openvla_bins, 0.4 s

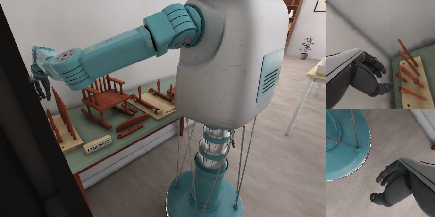R 450 258 1166, 50 87 -3, -56 34 76, 30, tips 15 24 124, 21 69 125, 4 69 125. L -539 -51 793, 1 87 49, 94 16 -30, 25, tips 15 -26 125, 24 -66 125, 7 -67 125. Base. Camera 1260, 0 -87 -49

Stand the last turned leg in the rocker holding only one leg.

128 128 128 128 128 128 79 128 128 128 128 128 128 128 128 128 109 148 158 128 124 126 66 128 128 128 128 128 128 128 128 128 128 128 128
